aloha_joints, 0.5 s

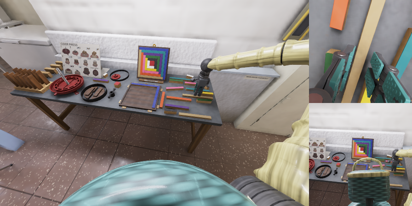R joints 128 51 29 100 -69 -59 -42, 736 -437 765, 0 0 -100, 95 -31 0, 30. Torso joints 498. Base. Camera 129 -11 1346, 68 -9 -73, -13 -99 0
[2.242, 0.894, 0.499, 1.741, -1.203, -1.026, -0.739, 0.27, 0.498, 0.000, 0.000, 0.000]

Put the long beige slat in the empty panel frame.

[2.198, 0.880, 0.485, 1.734, -1.216, -0.974, -0.729, 0.27, 0.498, 0.000, 0.000, 0.000]
